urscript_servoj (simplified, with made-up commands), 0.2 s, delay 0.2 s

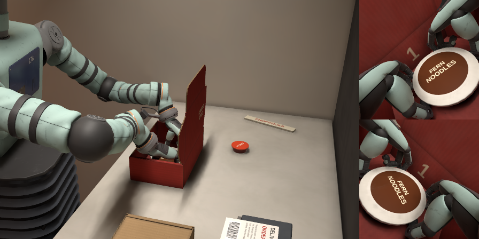R joints 84 33 -93 104 54 -77 133, 488 22 804, -1 21 -98, 100 2 0, 22, tips 12 15 91, 14 62 91, 5 36 61. L joints 35 35 -29 106 65 -80 48, 507 109 804, -9 -21 -97, -91 42 -1, 23, tips 12 -15 91, 14 -64 91, 5 -36 61. Torso joints 215. Base. Camera 607 -985 1467, -8 90 -44, 100 8 0
right: servoj([1.4735, 0.5798, -1.6218, 1.8199, 0.9479, -1.3377, 2.3181])
right: rq_move(185)
right: set_thumb([0.012, 0.015, 0.091])
right: set_index([0.014, 0.062, 0.091])
right: set_middle([0.005, 0.036, 0.061])
left: servoj([0.6126, 0.6126, -0.5122, 1.8463, 1.1321, -1.3936, 0.8329])
left: rq_move(183)
left: set_thumb([0.012, -0.015, 0.091])
left: set_index([0.014, -0.064, 0.091])
left: set_middle([0.005, -0.036, 0.061])
set_torso([0.215])
set_base([0.000, 0.000, 0.0000])

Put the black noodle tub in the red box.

right: servoj([1.5241, 0.5702, -1.6417, 1.8386, 1.0528, -1.4570, 2.3138])
right: rq_move(180)
right: set_thumb([0.014, 0.014, 0.091])
right: set_index([0.014, 0.064, 0.091])
right: set_middle([0.005, 0.037, 0.063])
left: servoj([0.6127, 0.6132, -0.5130, 1.8477, 1.1301, -1.3968, 0.8368])
left: rq_move(179)
left: set_thumb([0.014, -0.014, 0.090])
left: set_index([0.014, -0.065, 0.091])
left: set_middle([0.005, -0.036, 0.063])
set_base([0.000, 0.000, 0.0003])
